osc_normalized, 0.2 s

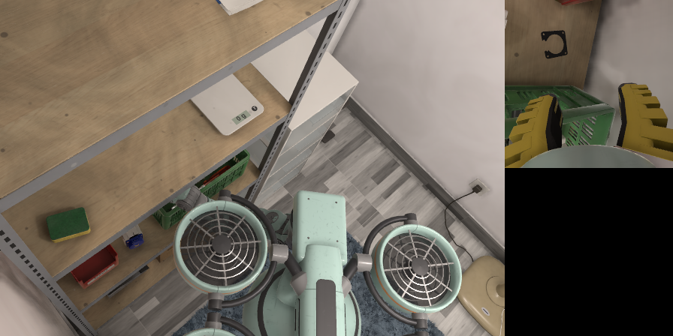R 413 561 223, 25 61 -75, 22 72 66, 55. Camera -230 385 1739, 45 -14 -88, 6 -98 19

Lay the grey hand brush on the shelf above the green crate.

[0.253, -0.130, -0.033, -0.079, -0.043, -0.147, -0.24]
